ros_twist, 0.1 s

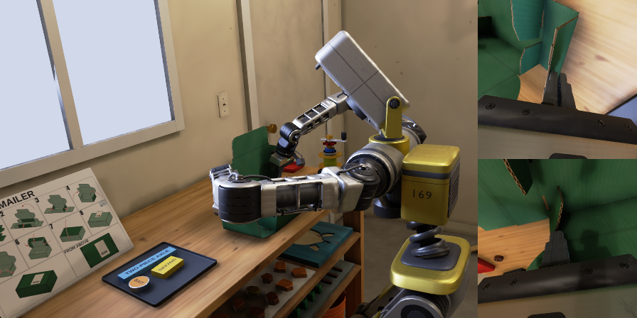R 509 -155 90, 38 -1 -93, 3 100 0, 0. L 455 181 95, 27 -50 -82, 2 86 -51, 3. Base. Camera -277 1074 622, 59 -76 -29, -80 -59 -10

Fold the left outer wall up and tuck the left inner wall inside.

right_twist: {linear: {x: 0.007, y: 0.003, z: 0.006}, angular: {x: 0.00, y: 0.00, z: 0.00}}
right_gripper: {position: 0.000}
left_twist: {linear: {x: 0.001, y: -0.127, z: 0.012}, angular: {x: -0.28, y: 0.08, z: -0.04}}
left_gripper: {position: 0.034}
cmd_vel: {linear: {x: 0.000, y: 0.000}, angular: {z: 0.00}}
